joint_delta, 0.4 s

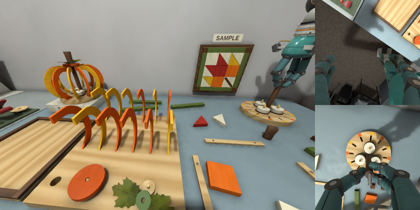R joints 30 109 -41 87 111 -71 99, 340 -615 119, -1 0 -100, -29 -96 0, 3, tips 0 -10 144, 12 11 145, -12 8 145. L joints 107 110 -70 124 -61 101 -49, 299 371 316, 0 0 -100, 0 -100 0, 126, tips 0 75 145, 12 -74 147, -12 -74 147. Torso joints 475. Base. Head -25 29. Camera 190 -38 234, 79 -37 -48, -43 -90 0

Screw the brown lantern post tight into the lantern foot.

R499497501497497505904497t500516492i500486494m500491496 L501499501500500501501500 B500500500
